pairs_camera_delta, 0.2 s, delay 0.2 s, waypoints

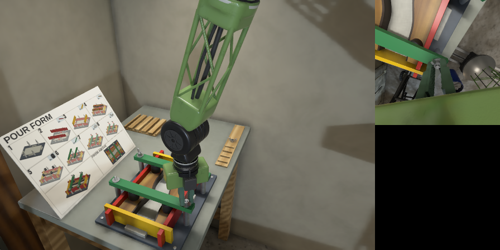R -4 222 730, 1 86 52, 96 -15 24, 14. Base. Camera 663, 0 -86 -51

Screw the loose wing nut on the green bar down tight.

position x=+0 y=+0 z=-1 rotation rx=+0.0 ry=-0.2 rz=-0.1 grip=+13 | base forward=+0 left=+0 turn_left=+0.0
